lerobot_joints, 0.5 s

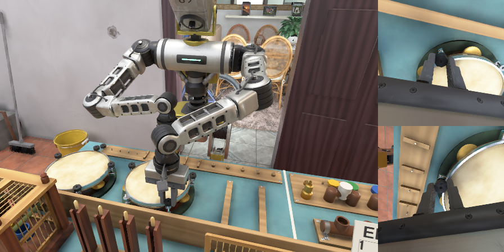R joints 58 22 -78 116 -117 102 147, 322 -34 881, 0 0 -100, 86 51 0, 22. L joints 86 8 -104 60 -86 75 -129, 532 36 878, 0 -1 -100, -2 -100 1, 23. Torso joints 432. Base. Camera 998 214 1398, -85 -21 -48, -25 97 0
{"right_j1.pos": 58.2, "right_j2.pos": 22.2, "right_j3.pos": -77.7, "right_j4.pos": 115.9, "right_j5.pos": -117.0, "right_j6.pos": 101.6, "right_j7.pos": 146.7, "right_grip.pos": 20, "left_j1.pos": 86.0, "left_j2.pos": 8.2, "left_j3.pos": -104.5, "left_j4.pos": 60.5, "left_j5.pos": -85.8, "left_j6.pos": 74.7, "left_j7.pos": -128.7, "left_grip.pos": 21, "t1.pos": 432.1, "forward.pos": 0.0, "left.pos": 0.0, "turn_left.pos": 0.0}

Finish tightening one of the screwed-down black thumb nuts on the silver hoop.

{"right_j1.pos": 56.4, "right_j2.pos": 21.9, "right_j3.pos": -76.0, "right_j4.pos": 115.8, "right_j5.pos": -118.3, "right_j6.pos": 102.9, "right_j7.pos": 158.3, "right_grip.pos": 0, "left_j1.pos": 85.9, "left_j2.pos": 8.0, "left_j3.pos": -104.3, "left_j4.pos": 60.1, "left_j5.pos": -86.2, "left_j6.pos": 75.1, "left_j7.pos": -141.6, "left_grip.pos": 0, "t1.pos": 432.0, "forward.pos": -0.1, "left.pos": 0.0, "turn_left.pos": 0.0}
